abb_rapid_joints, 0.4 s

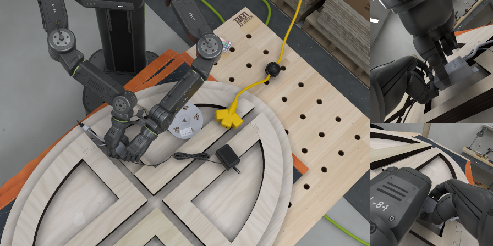R joints 86 -12 -99 47 -129 73 -66, 665 103 78, 22 26 -94, 77 -64 1, 34, tips 15 15 105, 20 62 105, 4 61 105, -9 36 47, -18 35 42. L joints 79 40 -95 77 70 -11 12, 693 128 72, 41 -25 -88, -69 54 -48, 0, tips 15 -30 90, 17 -46 92, 6 -38 53, -9 -36 47, -18 -35 43. Torso joints 766. Camera 1195 257 1643, -39 4 -92, -5 100 6
T_ROB_R: MoveAbsJ [86.4,-11.6,-99.1,46.5,-128.7,72.8,-65.9], vmax, fine, tool0;
T_ROB_R: g_MoveTo 33.9;
T_ROB_R: Set_thumb [14.7,14.6,104.7];
T_ROB_R: Set_index [19.5,61.7,104.9];
T_ROB_R: Set_middle [4.2,60.6,104.7];
T_ROB_R: Set_ring [-8.8,36.0,47.2];
T_ROB_R: Set_little [-18.4,35.4,42.4];
T_ROB_L: MoveAbsJ [78.9,40.1,-94.9,77.3,70.4,-11.0,11.7], vmax, fine, tool0;
T_ROB_L: g_MoveTo 0.0;
T_ROB_L: Set_thumb [15.2,-29.9,90.0];
T_ROB_L: Set_index [17.4,-45.9,91.8];
T_ROB_L: Set_middle [5.6,-37.6,53.0];
T_ROB_L: Set_ring [-8.6,-35.8,47.1];
T_ROB_L: Set_little [-18.2,-35.0,42.6];
Set_torso [766.4];

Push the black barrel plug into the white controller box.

T_ROB_R: MoveAbsJ [86.4,-11.8,-99.1,46.1,-128.7,72.8,-65.9], vmax, fine, tool0;
T_ROB_R: g_MoveTo 18.7;
T_ROB_R: Set_thumb [18.7,48.6,92.7];
T_ROB_R: Set_index [18.2,45.3,101.2];
T_ROB_R: Set_middle [4.2,46.6,99.7];
T_ROB_R: Set_ring [-9.0,36.2,47.2];
T_ROB_R: Set_little [-18.1,35.4,42.2];
T_ROB_L: MoveAbsJ [79.4,40.1,-95.6,77.0,71.7,-10.7,10.7], vmax, fine, tool0;
T_ROB_L: Set_thumb [19.6,-40.9,84.0];
T_ROB_L: Set_index [17.2,-36.2,85.3];
T_ROB_L: Set_middle [5.6,-37.6,52.9];
T_ROB_L: Set_ring [-8.8,-35.3,46.8];
T_ROB_L: Set_little [-17.7,-34.2,43.1];
